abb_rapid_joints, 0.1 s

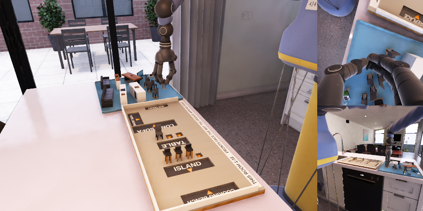R joints 103 63 -119 117 -71 -5 126, 636 -421 83, 4 0 -100, 96 29 3, 5, tips 0 -16 176, 15 5 176, -15 18 178. Torso joints 847. Base. Camera 992 677 515, -25 -86 -45, -96 29 -3
MoveAbsJ [103.2,62.6,-119.2,117.1,-70.8,-4.5,125.8], vmax, fine, tool0;
g_MoveTo 5.4;
Set_thumb [0.0,-16.4,175.8];
Set_index [15.2,5.3,175.8];
Set_middle [-15.2,17.6,178.2];
Set_torso [846.5];
Set_base [0.0,0.0,0.0];

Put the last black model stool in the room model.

MoveAbsJ [104.8,59.4,-118.8,118.6,-71.0,-2.7,123.0], vmax, fine, tool0;
g_MoveTo 0.0;
Set_thumb [0.0,-11.5,173.9];
Set_index [15.2,5.7,176.1];
Set_middle [-15.2,10.4,176.1];
Set_torso [844.6];
Set_base [-0.1,0.0,0.0];
